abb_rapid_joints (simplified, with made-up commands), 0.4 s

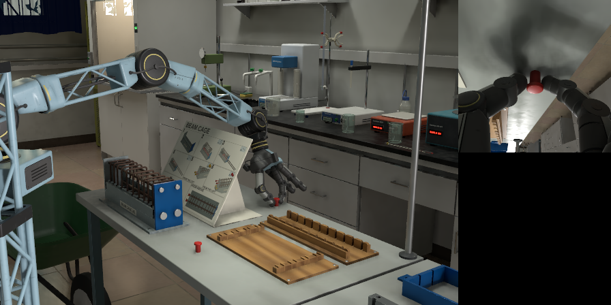R joints 36 75 -12 48 -16 58 8, 675 -679 17, -26 -33 -91, 79 -62 0, 18, tips 0 -22 176, 30 125 157, 0 19 178, -30 120 161. Torso joints 609. Base. Camera -1214 -828 621, 96 16 -23, 16 -99 0
MoveAbsJ [35.9,75.1,-11.9,48.1,-15.7,57.7,7.6], v10, fine, tool0;
g_MoveTo 17.6;
Set_thumb [0.0,-21.9,175.6];
Set_index [30.3,124.8,157.0];
Set_middle [0.0,19.0,177.8];
Set_ring [-30.3,120.2,161.0];
Set_torso [608.6];
Set_base [0.0,0.0,0.0];

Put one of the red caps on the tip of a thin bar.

g_MoveTo 0.0;
Set_thumb [0.0,-16.9,175.6];
Set_index [30.3,124.9,156.8];
Set_middle [0.0,13.1,177.9];
Set_ring [-30.3,124.3,157.0];
